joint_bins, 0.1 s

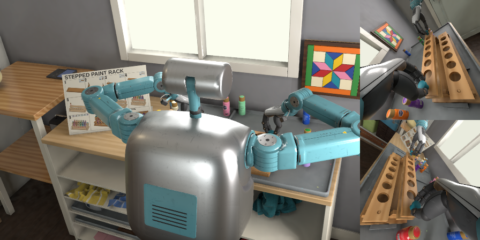R joints 110 67 -90 127 96 -52 -1, 460 -171 153, 1 7 -100, 50 86 6, 18, tips 16 29 125, 24 63 126, 6 62 125. L joints 102 67 -82 127 94 -55 0, 457 171 152, 2 -5 -100, -49 87 -5, 19, tips 14 -31 124, 24 -64 125, 7 -65 125. Torso joints 178. Base. Camera -887 -479 1082, 75 40 -53, 41 -91 -10

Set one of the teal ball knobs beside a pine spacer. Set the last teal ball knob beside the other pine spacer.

128 128 128 128 128 128 128 9 128 128 128 128 128 128 128 128 128 128 128 128 128 128 128 128 10 128 128 128 128 128 128 128 128 128 128 128 128 128
